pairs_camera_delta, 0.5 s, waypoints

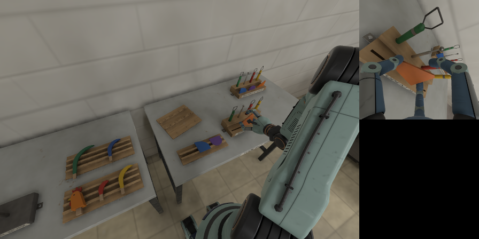R 390 -7 804, -21 -35 91, 77 -63 -7, 66, tips 0 -45 146, 27 16 144, -40 25 147. Base. Camera 720, 0 -64 -76

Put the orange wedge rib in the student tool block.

position x=+108 y=-25 z=+40 rotation rx=+22.6 ry=-9.6 rz=-6.1 grip=-15 thumb thumb_x=+0 thumb_y=+11 thumb_z=-2 index index_x=+0 index_y=+0 index_z=+0 middle middle_x=+11 middle_y=-15 middle_z=-3 | base forward=+0 left=+0 turn_left=+0.0
